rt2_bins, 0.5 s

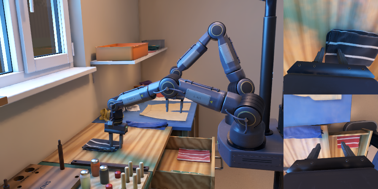R 426 -209 883, 6 0 -100, -100 0 -6, 70. L 685 91 774, 6 0 -100, 100 -4 6, 42. Base. Camera 196 1355 1353, 25 -94 -23, -97 -25 -4

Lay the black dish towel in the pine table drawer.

0 128 128 128 128 128 128 94 132 128 127 127 129 127 191 128 128 128
